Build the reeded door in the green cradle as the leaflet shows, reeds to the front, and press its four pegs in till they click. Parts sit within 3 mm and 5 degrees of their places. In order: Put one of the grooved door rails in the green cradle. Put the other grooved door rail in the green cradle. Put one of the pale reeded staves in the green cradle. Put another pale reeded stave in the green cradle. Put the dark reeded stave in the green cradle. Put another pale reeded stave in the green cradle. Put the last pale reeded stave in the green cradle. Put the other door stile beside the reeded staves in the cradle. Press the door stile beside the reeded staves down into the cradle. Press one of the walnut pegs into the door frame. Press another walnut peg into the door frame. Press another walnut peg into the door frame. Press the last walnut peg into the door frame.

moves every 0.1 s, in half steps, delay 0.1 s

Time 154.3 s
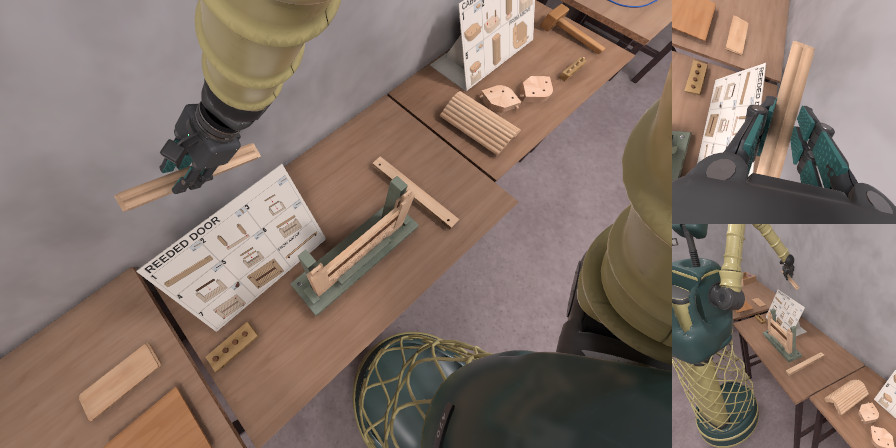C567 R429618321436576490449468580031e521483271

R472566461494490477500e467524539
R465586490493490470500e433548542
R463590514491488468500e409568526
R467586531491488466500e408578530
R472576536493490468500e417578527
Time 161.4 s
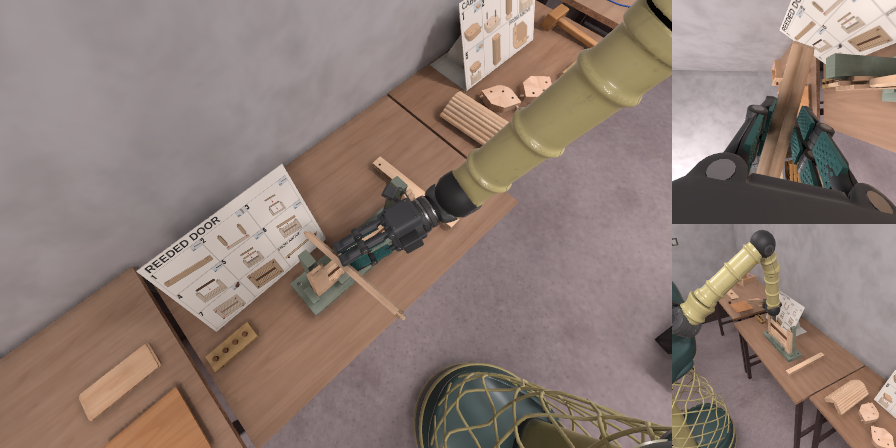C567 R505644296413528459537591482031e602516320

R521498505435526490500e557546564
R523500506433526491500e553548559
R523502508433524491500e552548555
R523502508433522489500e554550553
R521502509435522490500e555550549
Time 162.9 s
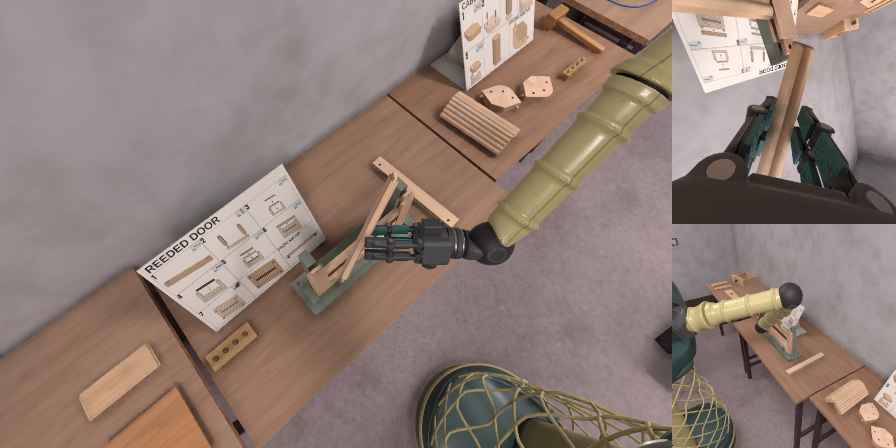C567 R516653306400505507491433426031e636564357

R494522511440530511500
R494522511444530511500
R492520509447528514500
R492520509453528515500
R495518507461526516500
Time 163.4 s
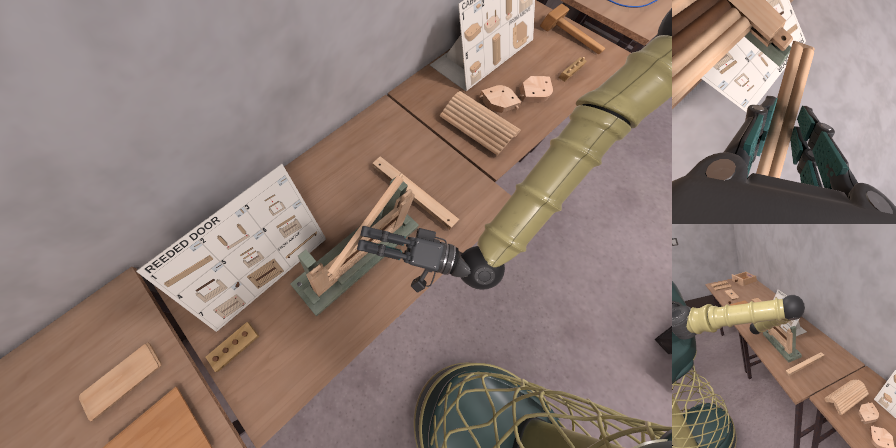C567 R514659309406504532487404474031e631579359

R495516505469522515500
R497518506476516512500
R497518508485512508500
R497516508491508505500
R497512506
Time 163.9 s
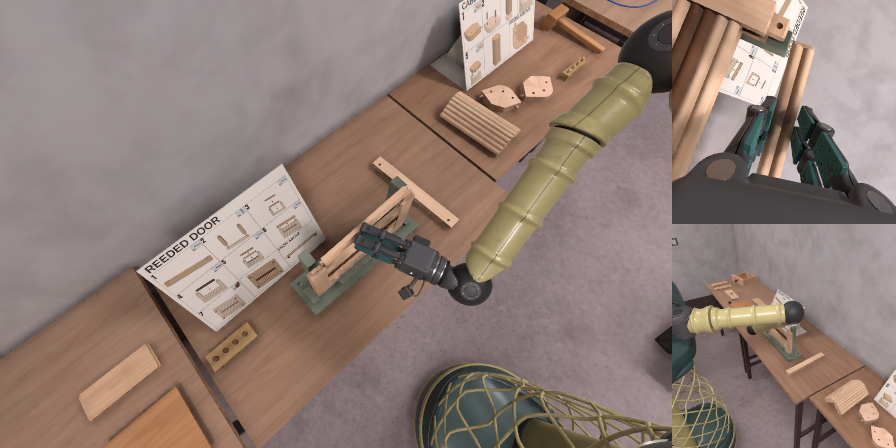C567 R513663311411503545494400495031e626587359

R500508502
hold
hold
hold
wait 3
R500508500
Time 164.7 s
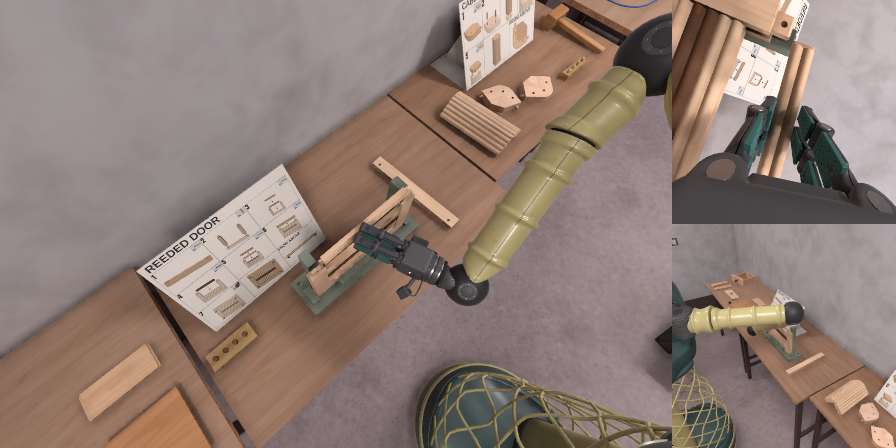C567 R513665312411503545494400496031e625589358

R500518500
R500526500
R500532502
R500530500
R500524498
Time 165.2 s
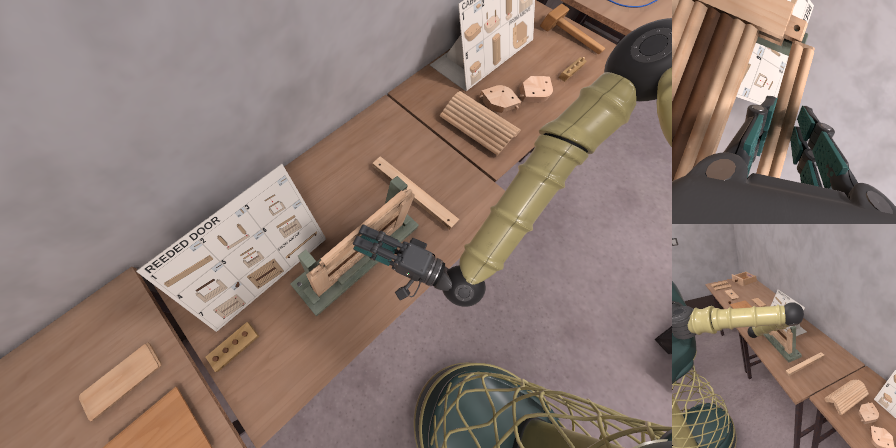C567 R513670312411503545494400496031e623591358

R498516498
R498514498498500502500
R498514498495500503500
R498514498495500505500
R500512500495500505500
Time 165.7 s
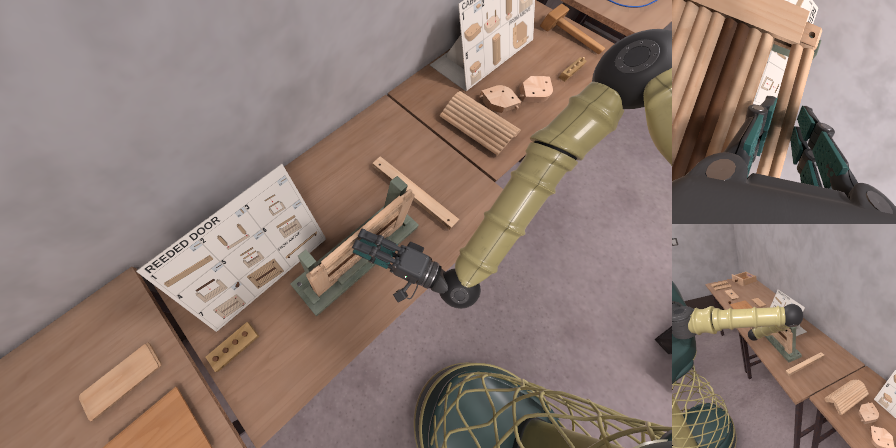C567 R512676312411503545496400498031e620596357

R502510500497500506500
hold
hold
hold
hold
R500500498498500500511
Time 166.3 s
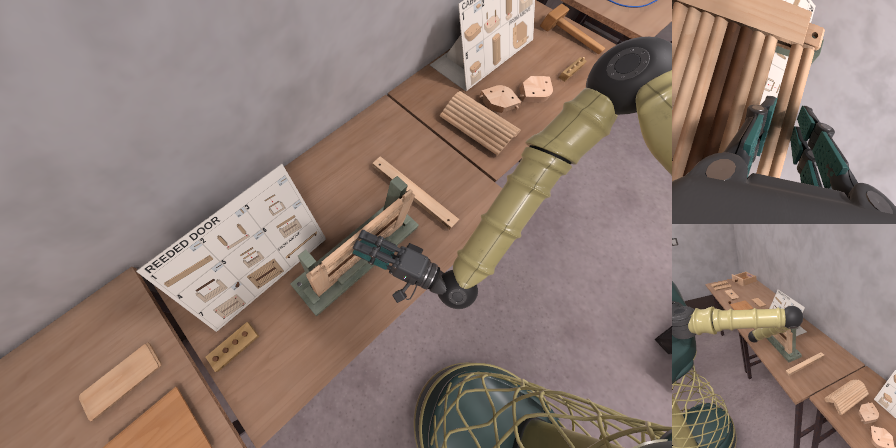C567 R513678312411501545499400500031e620597357

hold
hold
hold
hold
hold
R500498500496500497500e508500501
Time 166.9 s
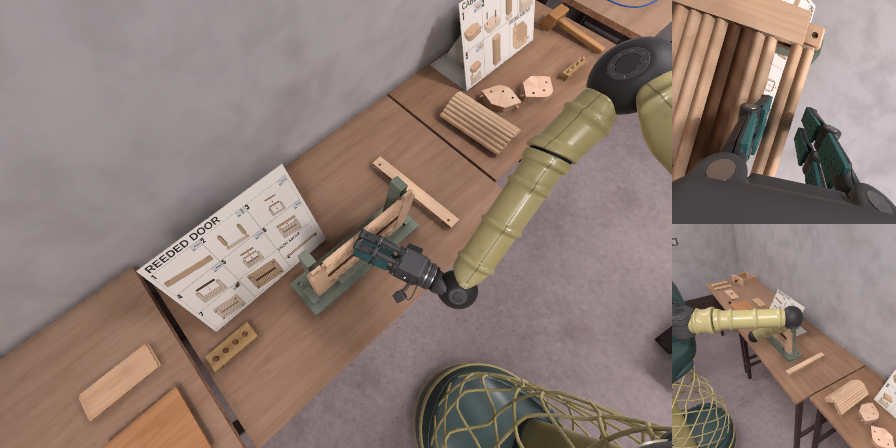C567 R513678312411501545499400501042e620597357

R498496502491500492500e515490504
R497496504484500485500
R497494504479500480500
R496492501474500476500
R496494501472500475500
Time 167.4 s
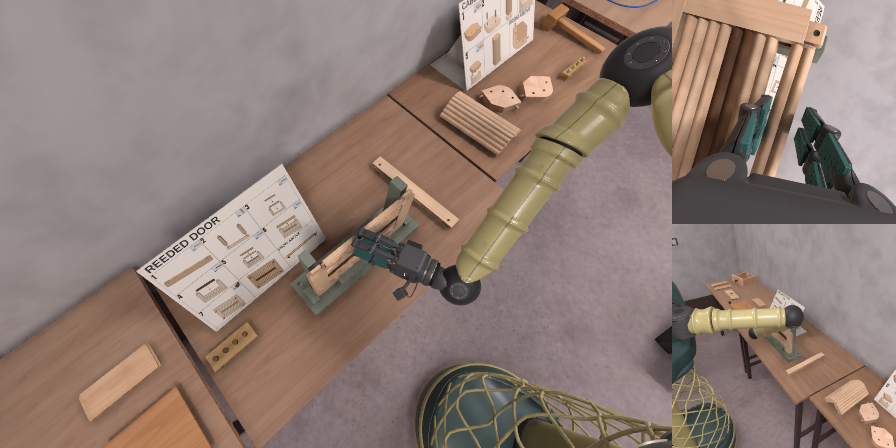C567 R512677313412518544487402515042e626591359

R495496503472500475500
R497498504472500473500
R497502504472500473500
R498502500472500475500
R505496493475498480500
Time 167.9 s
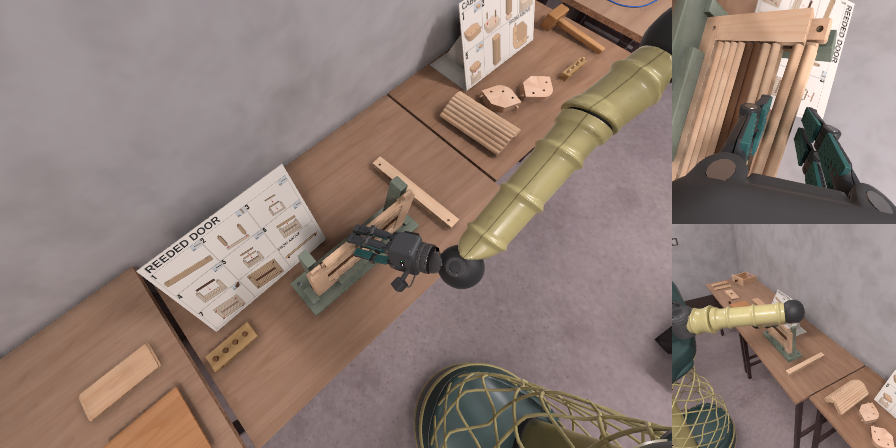C567 R511677314420549535465415540042e632580359

R513486484479500482500
R526474476484504485500
R539466474488508488516
R558474489490520488500e532482501
R573486510492536489500e530496503
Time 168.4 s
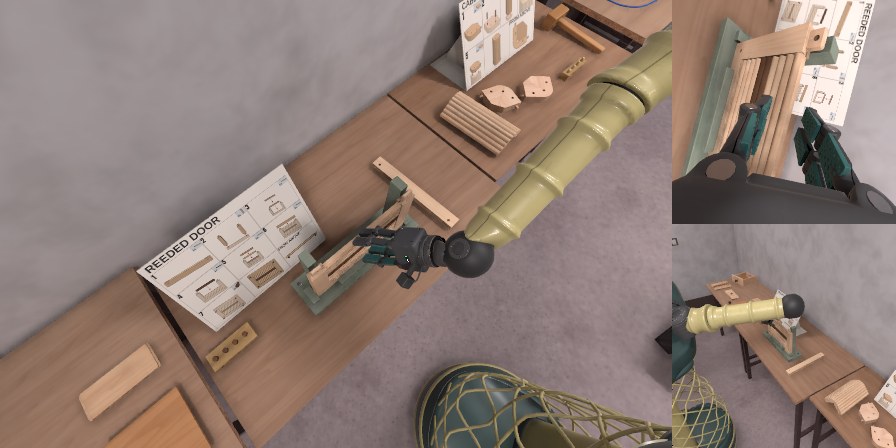C567 R516672309428564528456428553042e637572359

R584506530491548491500
R588522542493554493500
R591534549492554497500
R589538551492554501500
R587544554493552503500
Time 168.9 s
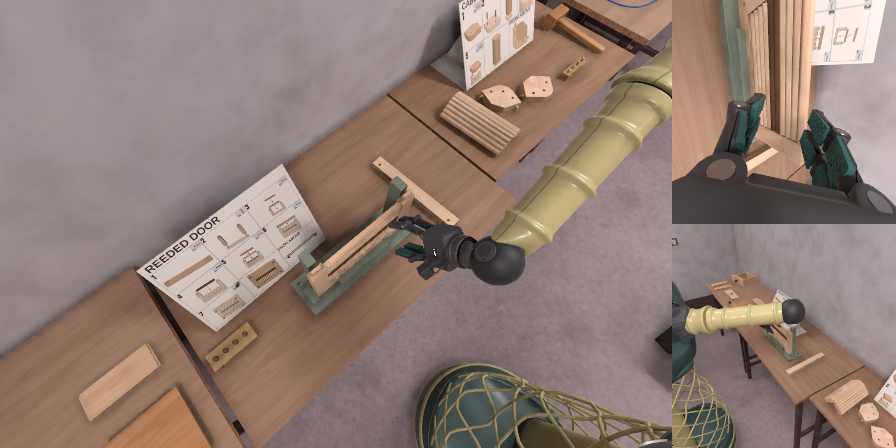C567 R539674318449572548479436574058e647575361

R582548560493550507500
R573552564492546511500
R566554567490542513500
R557556572490538515500
R547560574487536516500
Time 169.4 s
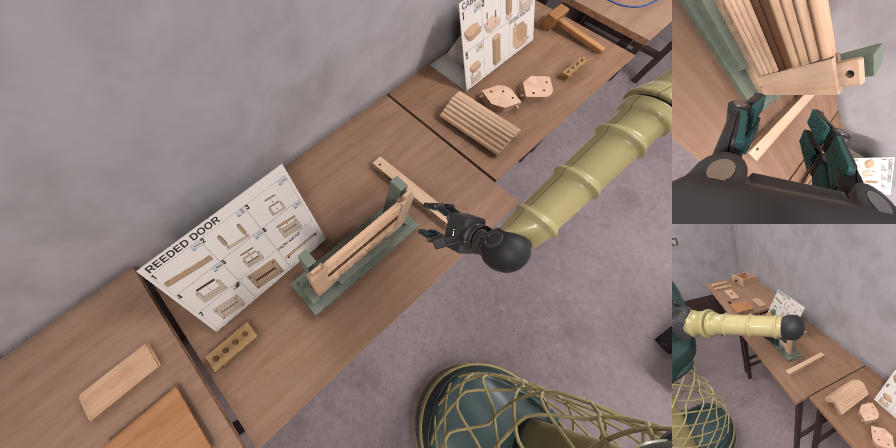C567 R559688334467574559518443580058e663586362

R534562576485534520500
R522562580484532522500
R509560582482528523500
R495558582480524525500
R484554574480520525500
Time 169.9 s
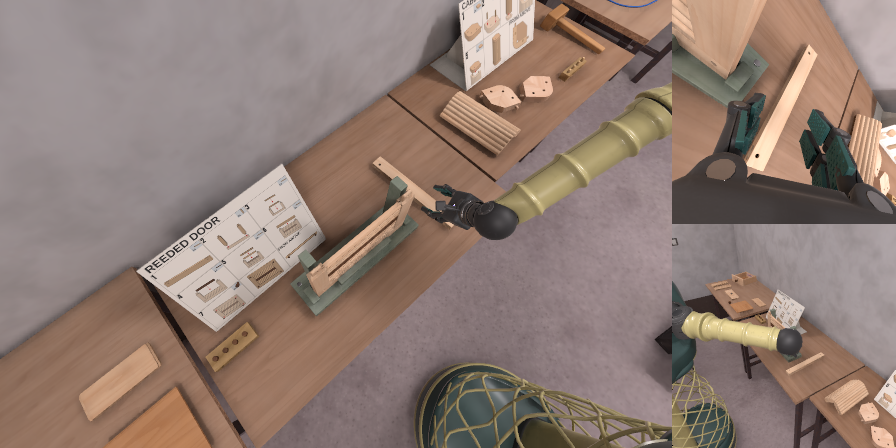C567 R567706358471577557555465576058e677594361

R477548567478516523500
R475538557478512521500
R474530549481510519500e496512499
R476524539483508516500e492510501
R475518530486506514500e492506501
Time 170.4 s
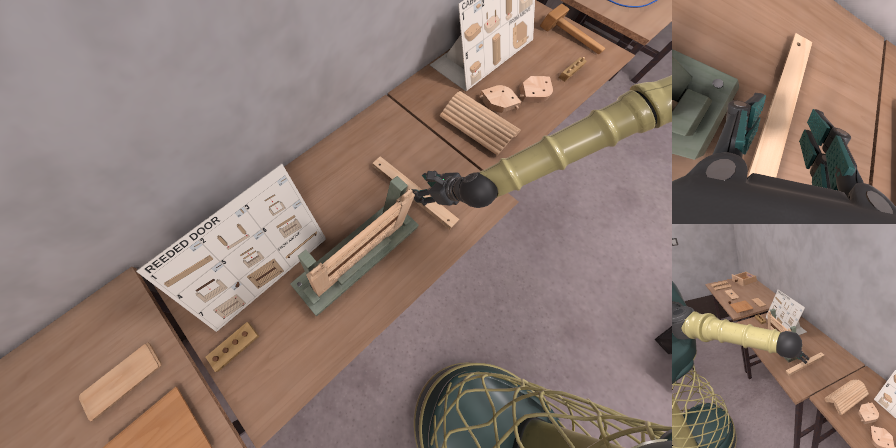C567 R562718374464581547569489572058e677596361

R480512521490504511500
R488508512495502507500
R495502505497500504500
R498498500
hold
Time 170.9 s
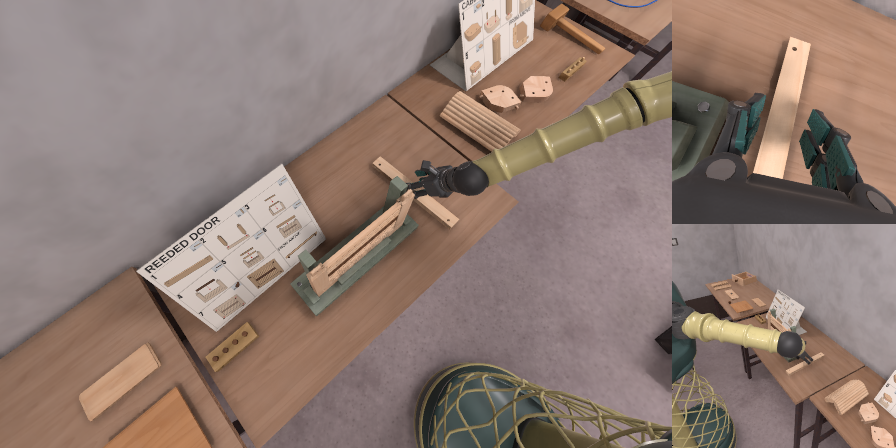C567 R558721380459581541572501570058e675597361

hold
hold
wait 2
R500508498
R498518498
R498524500500498500500
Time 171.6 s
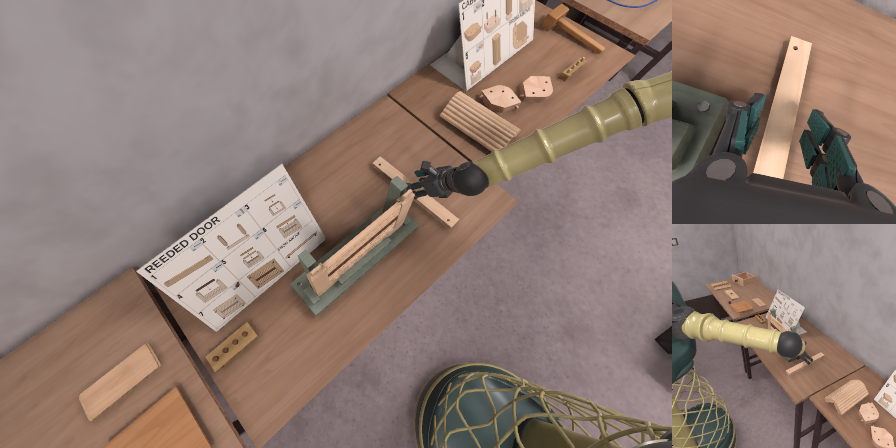C567 R558723379459581541572501570058e673598361

R498524500
R500520498
R500514498
hold
hold
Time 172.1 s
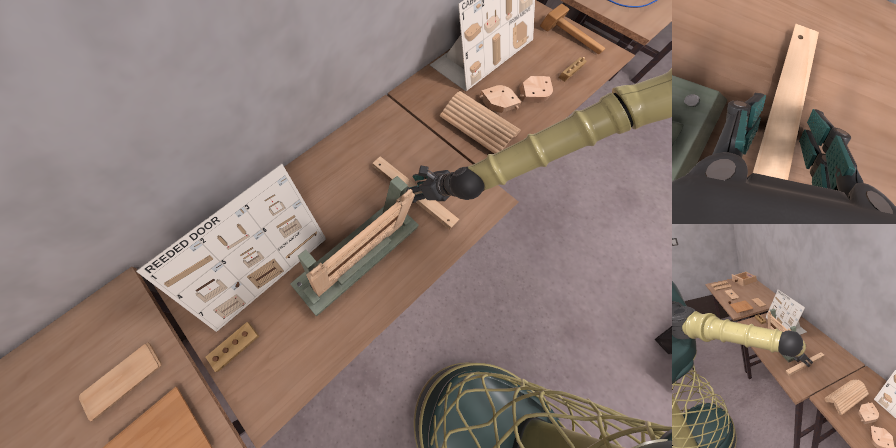C567 R558728379458581541571501570058e671599362

hold
R500498498500500500460
R500500498500500500460
R500500500500500500460
R500498500500500500460
hold
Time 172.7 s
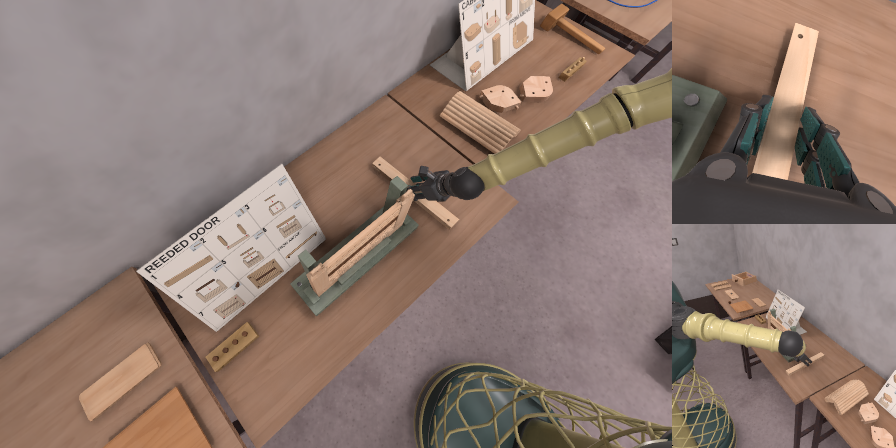C567 R558728380458581541571501570040e671599362

hold
R498498498
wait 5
R500498498
hold
hold
R500490498
R500480498502500500500
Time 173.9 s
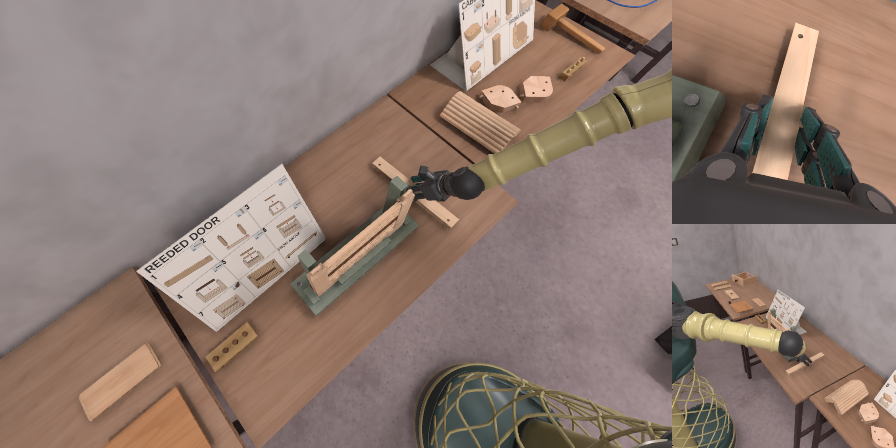C567 R558728379458581541571501570040e671599362

R500460498511496498500
R500438498521492495500
R502418498533486493500
R503406496544480491500
R499396494551476488500
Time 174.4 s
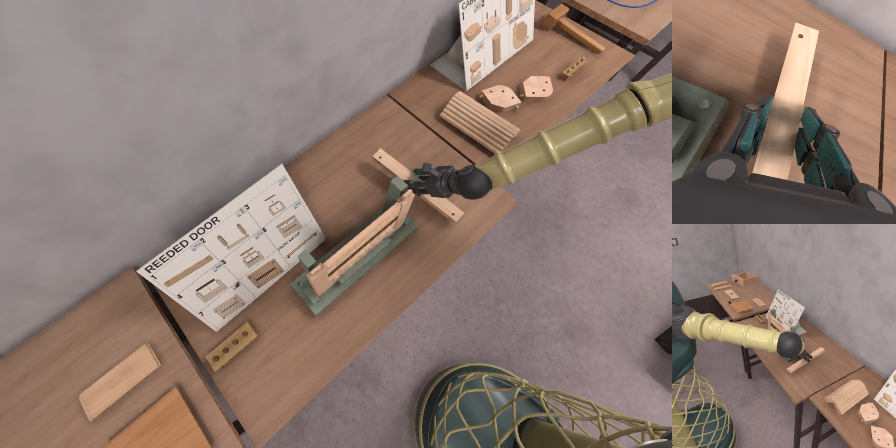C567 R558713379458574552565485575040e679596361

R497394491551474486500
R492392487549474486500
R491394480549472486500
R486396473547472487500
R483400467543472487500
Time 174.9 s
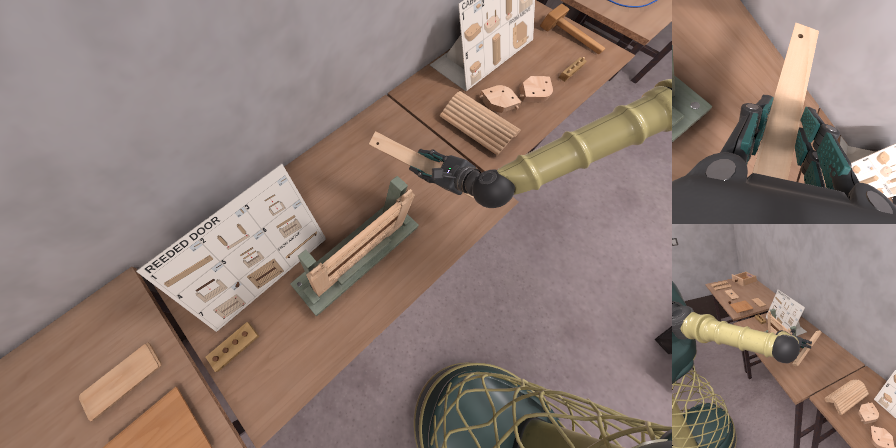C567 R557684376450552569540443572040e689594358

R476404460541470486500
R469410451540468488500
R463418439540466490500
R458432431538466492500
R451446423537464494500e483498505
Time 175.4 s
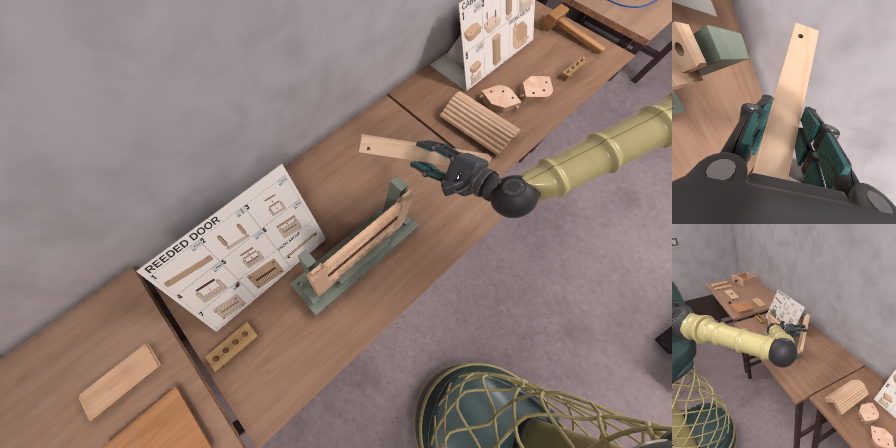C567 R549660363434532568513416553040e692593358

R446460417537462496500
R445476414535462497500
R443486412535460499500
R441500412534458503500
R441510414534458505500
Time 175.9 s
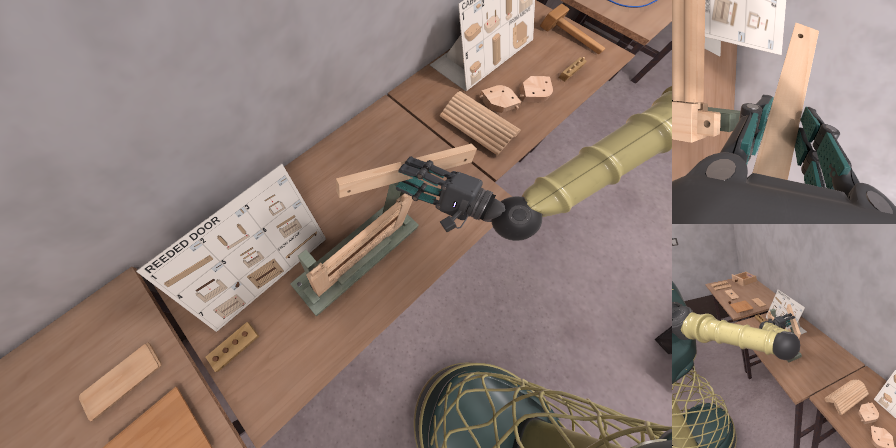C567 R535653340414514548497403523040e679590360

R446518422529462507500e432504509
R451524429523468508500
R457526438515478506500
R460526447508488503500
R464526458
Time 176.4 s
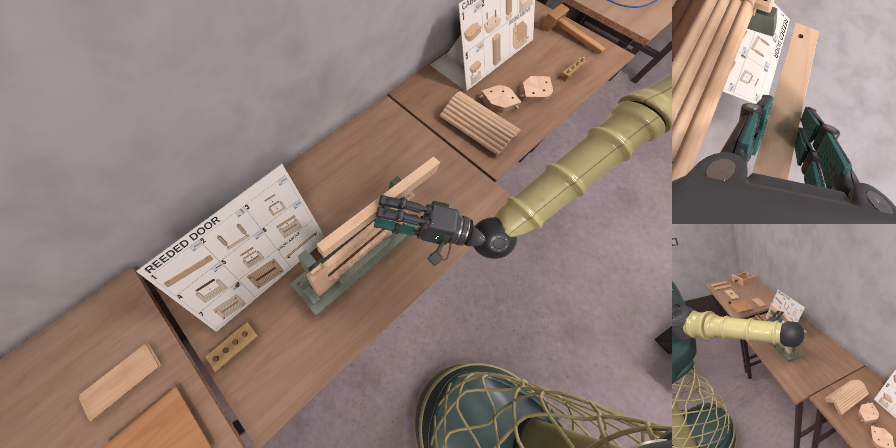C567 R522657322403501525499400502040e663591362

R471522467
R481518479
R488510488
R495504495
hold
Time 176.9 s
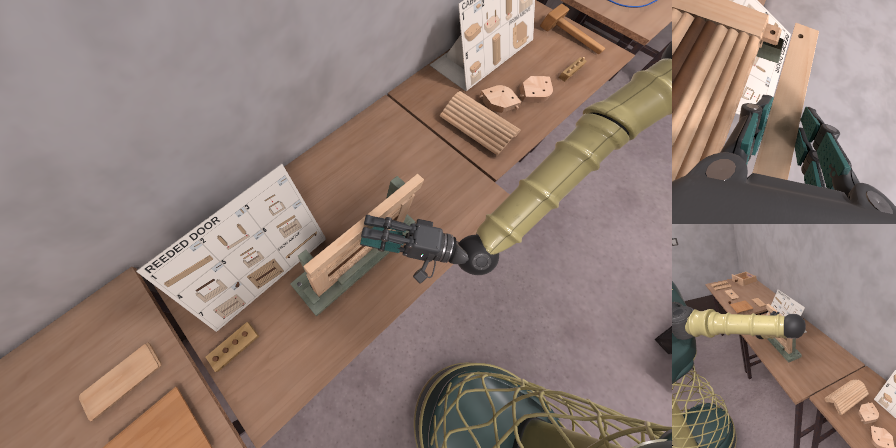C567 R516663315403501523500400501040e648592362

hold
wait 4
R500502500
R500508502
R500512502500500498500
R500514502
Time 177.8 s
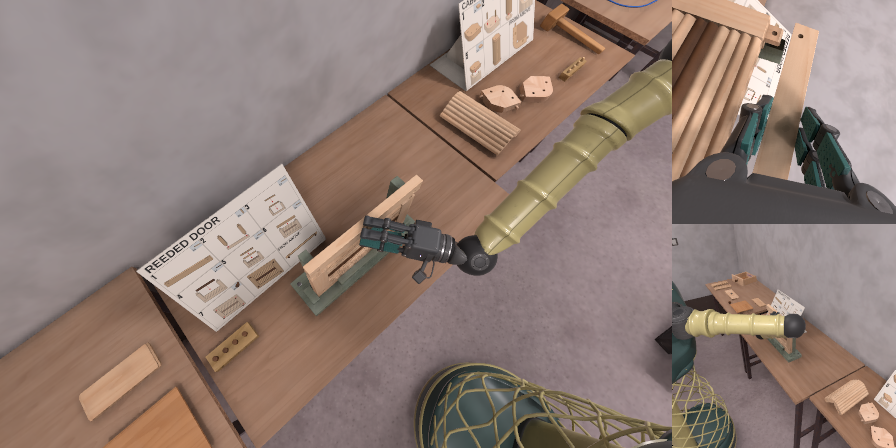C567 R515664315403501523500400501040e648592362

R498516500
R498516500
R500512500
R502510500
hold
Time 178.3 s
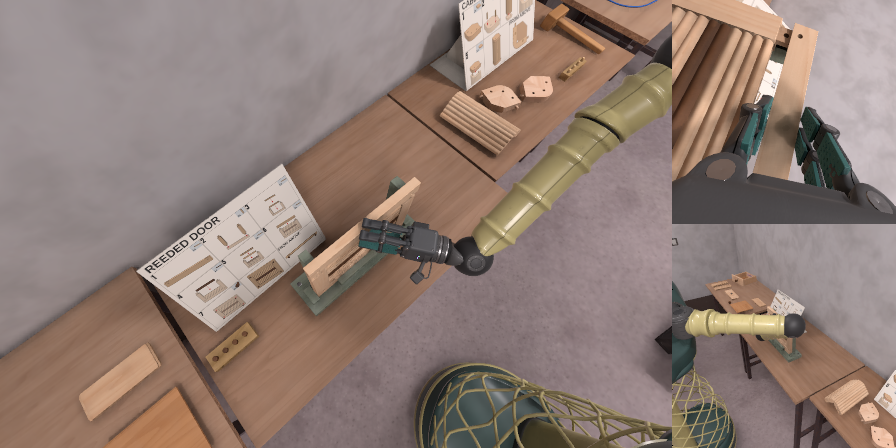C567 R515668315403502523498400499040e646593362

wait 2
R500500500500500500500
hold
R500498498
R500498498
R500498498500500500510
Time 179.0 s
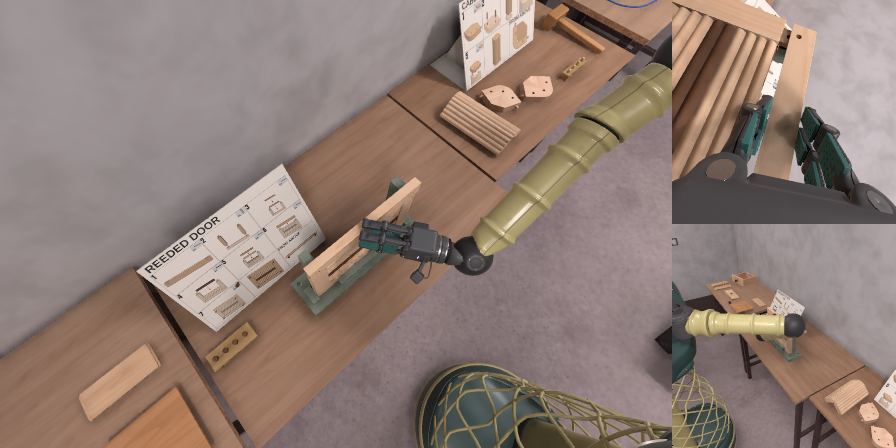C567 R515669315403502523497400499040e645593362

hold
hold
hold
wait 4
R498500500498500502500
R498502500495500503500
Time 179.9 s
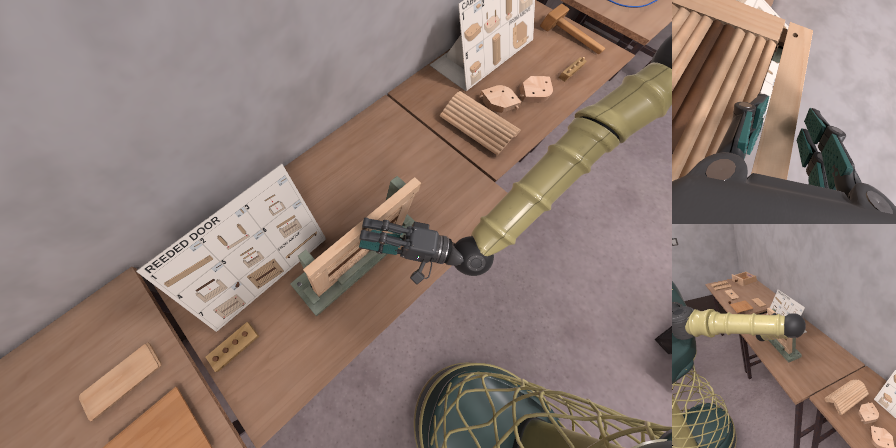C567 R515668315403502523497400499050e646593362

hold
hold
hold
R500498498497500495500
R503498496491500492500
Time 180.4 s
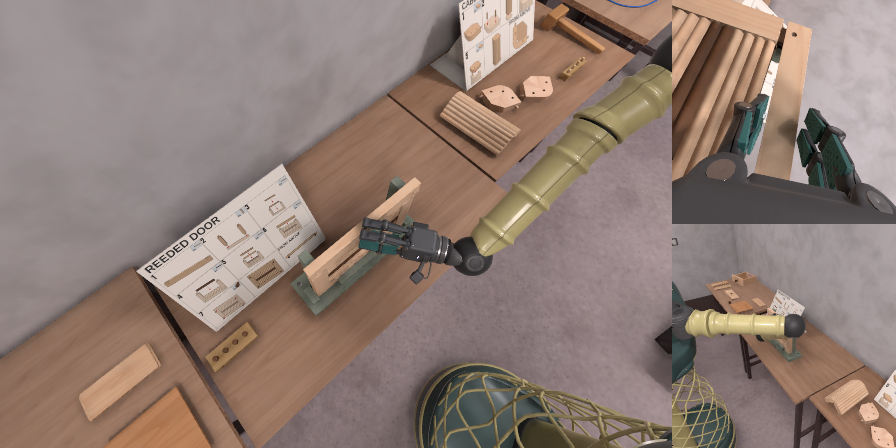C567 R515669315403501523499400501050e645594362

R503496496484500487500
R502496498479500480500
R500494498475500478500
R498496498474500476500
R496498501474500476500
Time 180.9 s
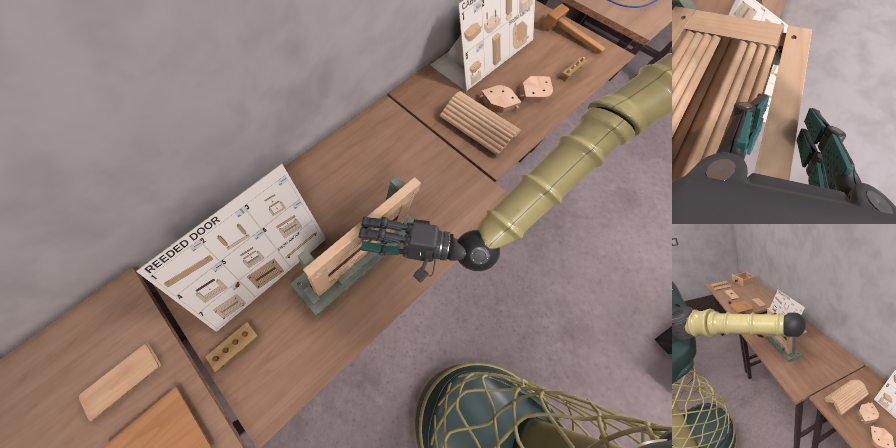C567 R515668315404521521483403519050e651587362

R495500503472500475500
R495504503472500475500
R498506502474500476500
R503502494477500478500
R510492485479500480500
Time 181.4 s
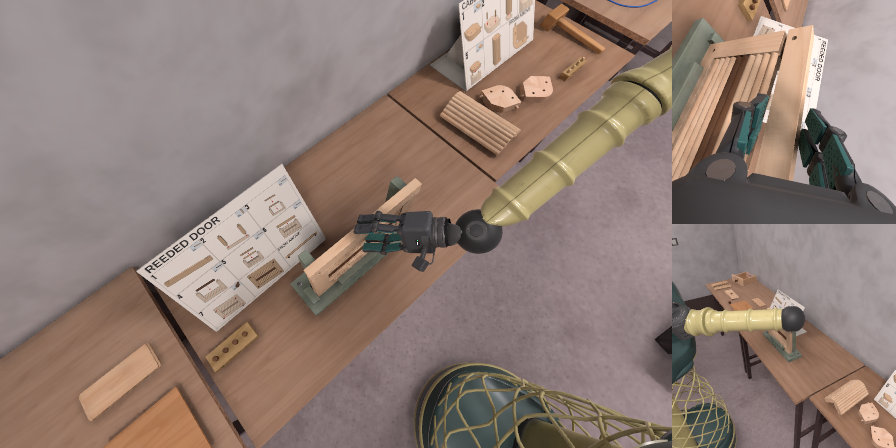C567 R515668316411544513465416540051e653578361

R519478471482500485500
R519468454485500490469
R506474436487506494500
R488488421486514498500
R467510416486524502500e386502490
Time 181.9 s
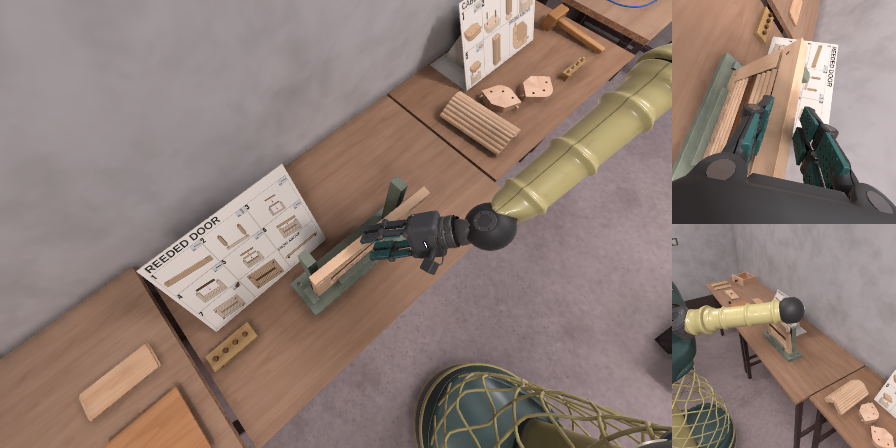C567 R518662304417556507457429556019e647568359

R448522419483532507500e357522483
R439530423480538511500
R436536431480538513500
R431540438479536515500
R426544442479536515500
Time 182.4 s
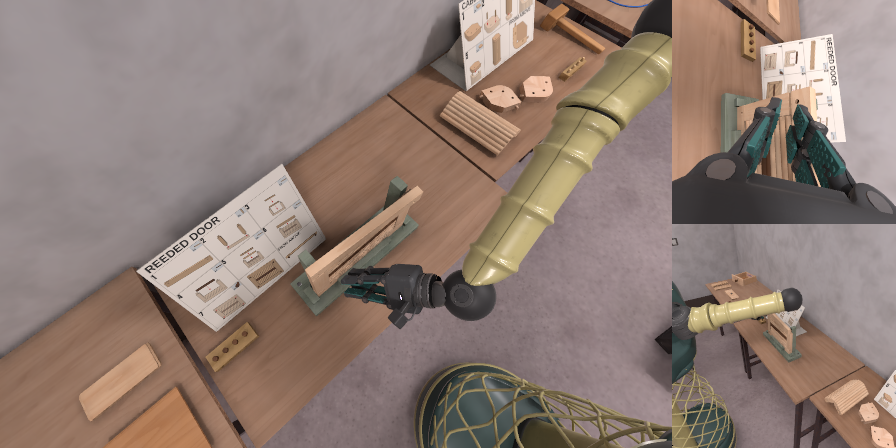C567 R505669285418553522480437575019e616575354

R423546447480536513500
R422548453480536513500
R422550457479536515500e394564439
R421550461477534515500e407562437
R418550467477534515500
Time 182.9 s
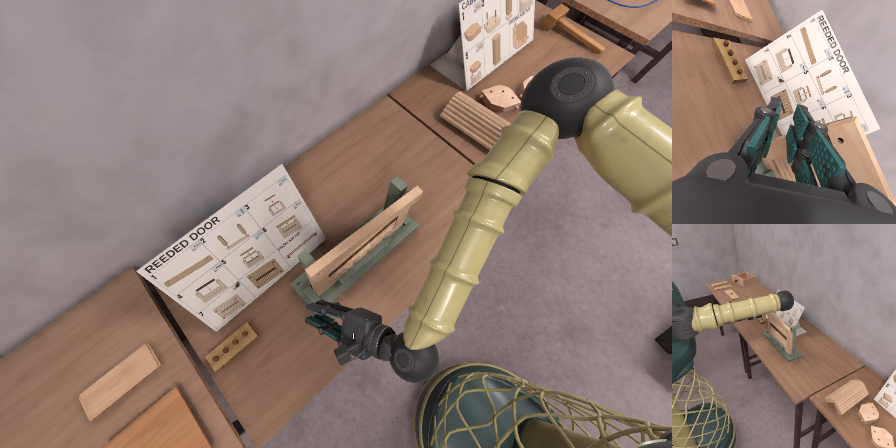C567 R484682271422549539515454588019e583594340

R417554473479534515500
R417554477479532515500
R416554481479532515500
R415554486479532515500
R416556491480530513500
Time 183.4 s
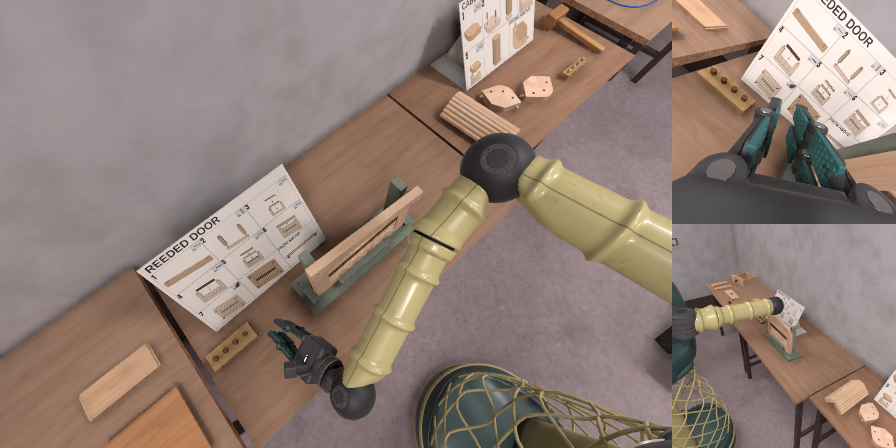C567 R460698263432550554551479584019e562619318

R421552498482528513500
R427548502484526512500
R436540506486522510500
R446534508489518508500
R456528509493512507500
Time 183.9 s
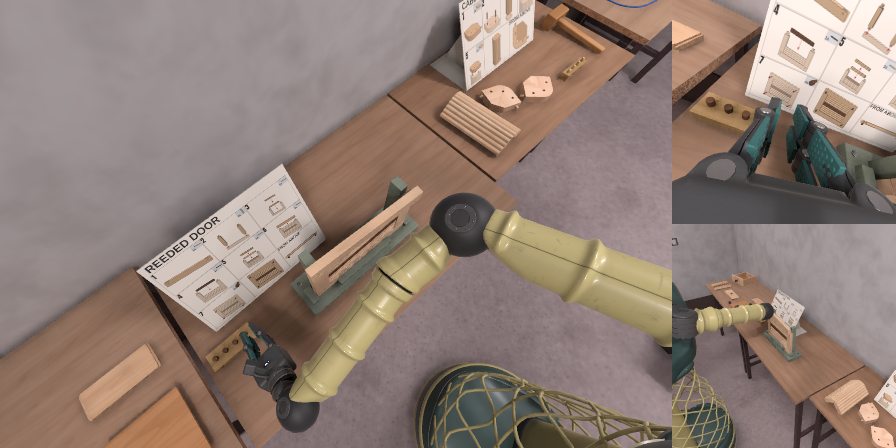C567 R441710262441553561570496571019e554631304

R462522510495506505500
R472516510
R482508509
R491502507
hold
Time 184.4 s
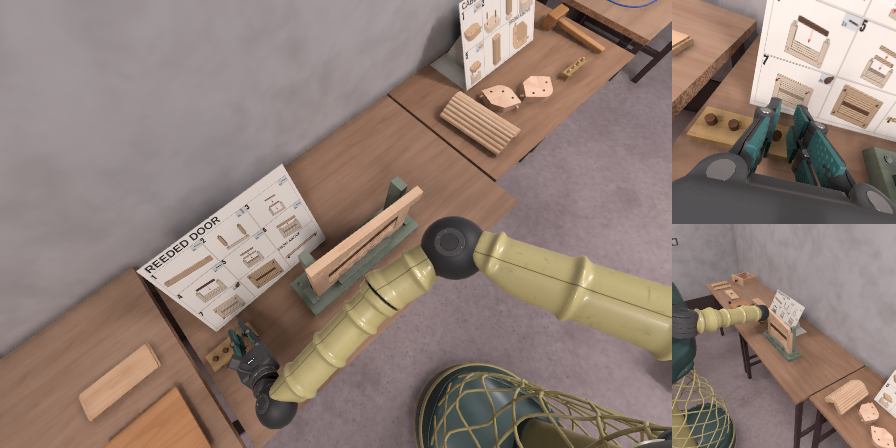C567 R433717263444554563575501566019e551637297

hold
R500498502
hold
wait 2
R500510500
R498520502
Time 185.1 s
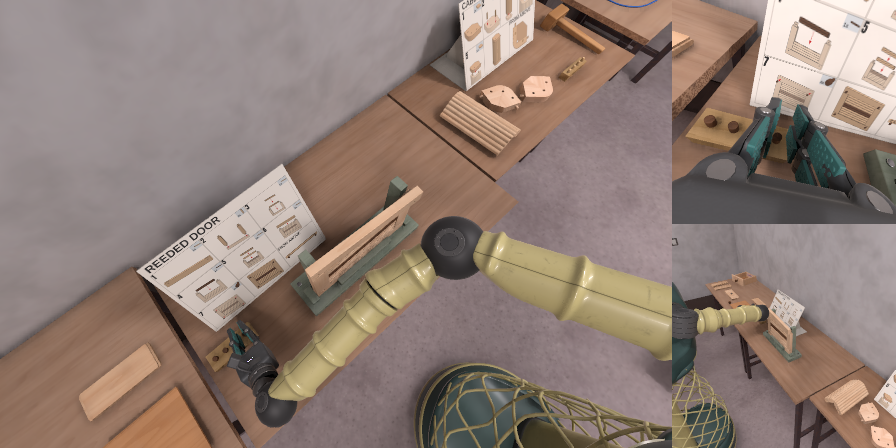C567 R432717264443553562575501567019e551636297

R498522500
R500518498502500500500
R500510498
R500504500
hold
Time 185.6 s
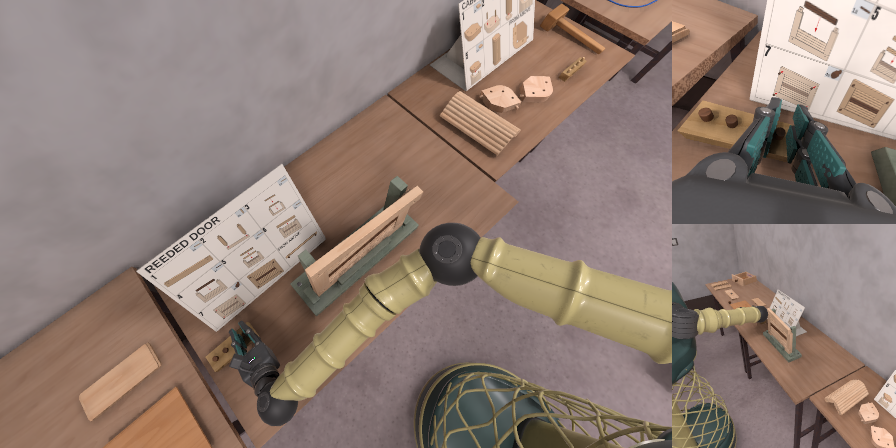C567 R432721264443553563575501567019e551639295

R500500500500500500481
R500498500
hold
hold
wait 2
R500492500
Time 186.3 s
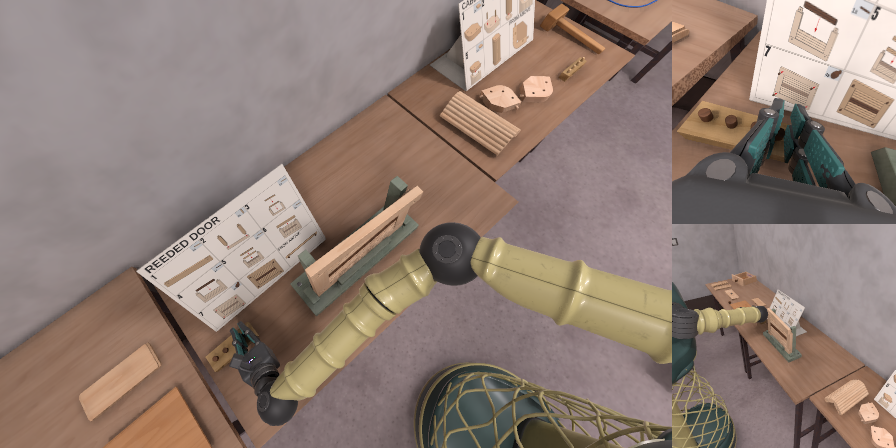C567 R432721264443553563575501567012e551639295

R500484500
R504472499500500498500
R509464497503496492500
R519462497511486482500
R533466497521478471500
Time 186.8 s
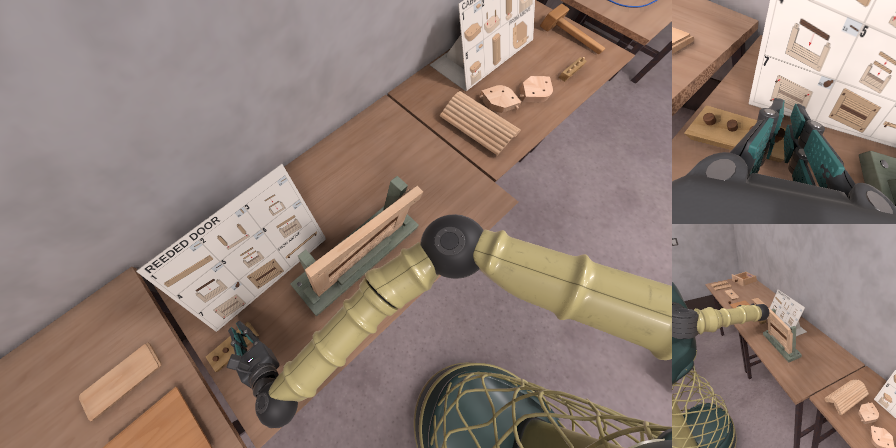C567 R433715264443554563573496569012e551635297

R547476495528470462500
R558482495532462452500
R561488496534458449500
R563492498534458449500
R563498498533456448500
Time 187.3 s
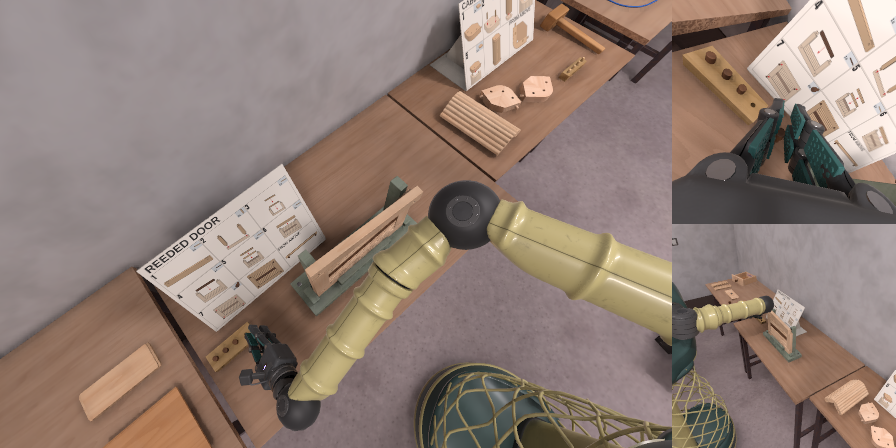C567 R447709262444558559536453580012e552620306

R563500500533456448500
R562504502532456450500
R562508504530454452500
R564510506530452452500
R564512508530450452500
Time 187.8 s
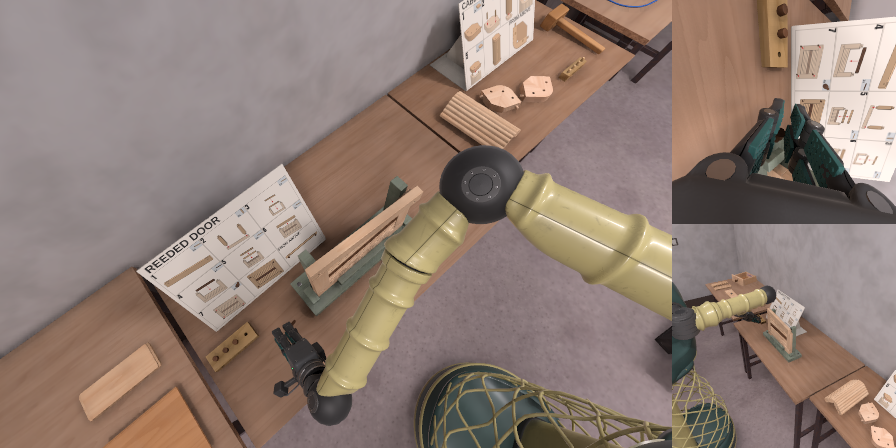C567 R466710263447566554470426560012e553599311

R562514508530448452500e505444507
R559516509528448454500
R557518513525448455500
R556522515525446457500
R553520521525444459500
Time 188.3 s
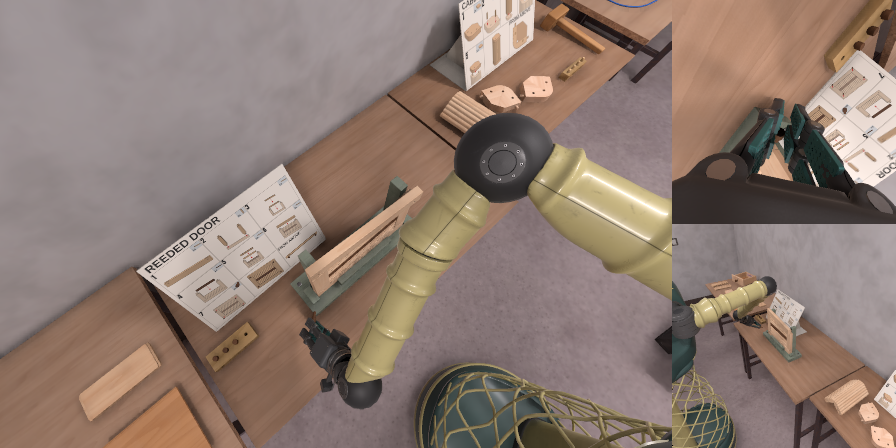C567 R481714266450573547425436518012e554587311

R553520525524444461500
R548518528522446463500
R544518531520446465500
R535514532517450468500e504456488
R526510530517456472500e502462486
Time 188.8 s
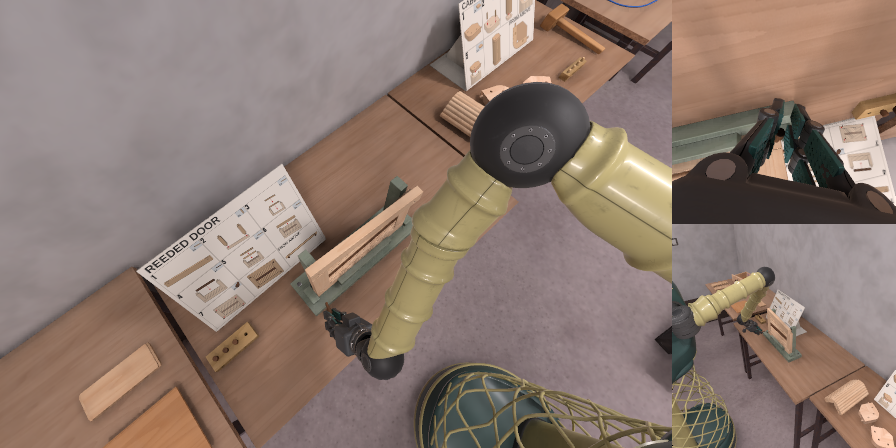C567 R495720274453581537414470458012e554571309

R517506531514464478500e500466486
R510502528509470483500e498468486
R504504523506480489500e498480489
R497502518503488492500e499488494
R496500510
